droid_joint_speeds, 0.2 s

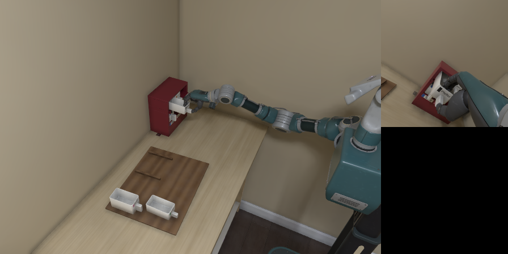R joints 58 26 -33 75 24 -56 25, 790 -183 206, 45 4 -89, 89 1 45, 27, tips 15 24 124, 23 67 125, 7 66 125, -10 43 56, -22 42 51. Torso joints 706. Base. Camera 256 883 1050, 34 -70 -63, -89 -46 2

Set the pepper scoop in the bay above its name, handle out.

[0.30, -0.22, -0.06, -0.67, 0.08, 0.24, -0.25, 0.87, 0.000, 0.000, 0.000, 0.000, 0.000, 0.000, 0.000, 0.000, 0.000, 0.000, 0.000, 0.000, 0.000, 0.000, 0.000, 0.000, 0.000, 0.000, 0.00]
